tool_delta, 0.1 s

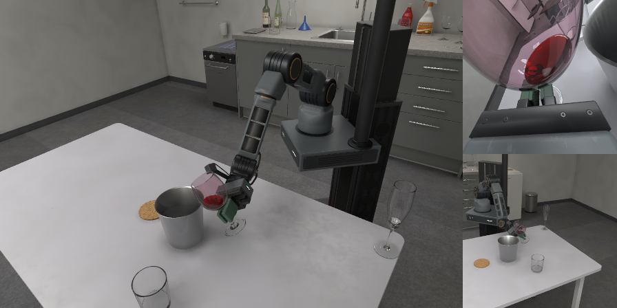R -48 558 609, -30 17 -94, -80 49 34, 7. Camera 1433, -3 52 86, 100 6 0

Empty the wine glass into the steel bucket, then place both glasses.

R500500500500500500493
